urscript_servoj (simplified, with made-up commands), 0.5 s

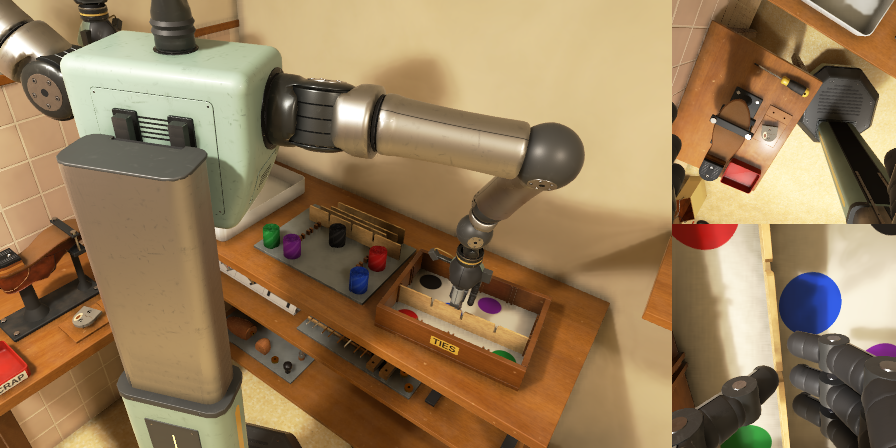R joints 73 98 -122 109 -35 -15 112, 274 -544 98, 13 -4 -99, 94 -31 14, 6, tips 0 -13 144, 23 11 146, 0 11 146, -23 12 146. L joints -1 129 16 129 -72 38 -129, 372 371 508, 0 0 -100, 0 -100 0, 126, tips 0 76 145, 23 -74 147, 0 -74 147, -23 -74 147. Torso joints 929. Base. Camera -667 -413 951, 80 16 -58, 22 -97 4
right: servoj([1.2722, 1.7032, -2.1268, 1.9109, -0.6062, -0.2705, 1.9600])
right: rq_move(242)
right: set_thumb([0.000, -0.013, 0.144])
right: set_index([0.023, 0.011, 0.146])
right: set_middle([0.000, 0.011, 0.146])
right: set_ring([-0.023, 0.012, 0.146])
left: servoj([-0.0144, 2.2517, 0.2789, 2.2440, -1.2653, 0.6652, -2.2577])
left: rq_move(0)
left: set_thumb([0.000, 0.076, 0.145])
left: set_index([0.023, -0.074, 0.147])
left: set_middle([0.000, -0.074, 0.147])
left: set_ring([-0.023, -0.074, 0.147])
set_torso([0.929])
set_base([0.000, 0.000, 0.0000])

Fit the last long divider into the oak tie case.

right: servoj([1.2937, 1.5477, -2.0137, 2.0703, -0.7332, -0.4765, 2.2634])
right: rq_move(238)
right: set_thumb([0.000, -0.014, 0.144])
right: set_index([0.023, 0.012, 0.146])
right: set_middle([0.000, 0.013, 0.146])
right: set_ring([-0.023, 0.013, 0.146])
left: servoj([-0.0182, 2.2529, 0.2794, 2.2414, -1.2638, 0.6651, -2.2585])
set_base([0.000, 0.000, 0.0001])
